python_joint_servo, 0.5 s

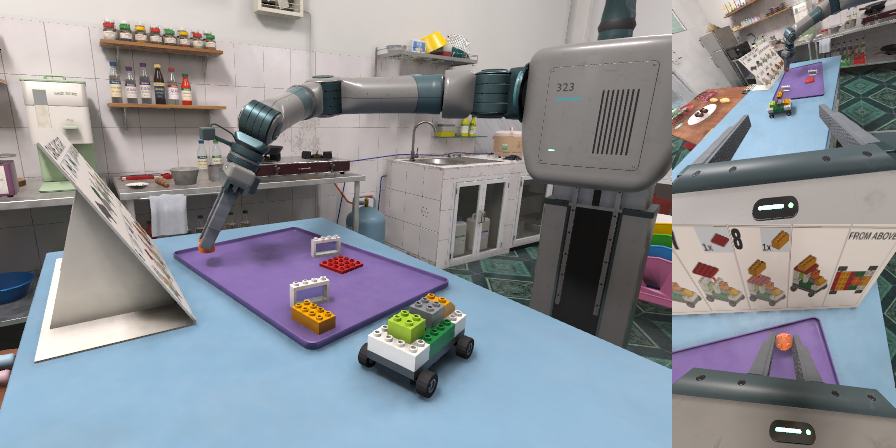R joints 90 59 -102 88 -114 65 63, 729 -511 895, 40 -20 -89, -45 -90 0, 30. L joints 31 56 -2 106 -61 78 -53, 562 303 1109, 25 -90 -35, -97 -20 -17, 128. Torso joints 685. Base. Camera 1102 204 1135, -70 -67 -26, -69 72 1
right.servo_j([1.574, 1.035, -1.772, 1.544, -1.990, 1.129, 1.108])
right.gripper.move(0.030)
left.servo_j([0.538, 0.974, -0.033, 1.849, -1.068, 1.369, -0.933])
left.gripper.move(0.128)
torso.move(0.685)
base.move(0.000, 0.000, 0.000)

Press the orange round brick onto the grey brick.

right.servo_j([1.614, 0.901, -1.764, 1.744, -2.032, 1.272, 1.328])
right.gripper.move(0.020)
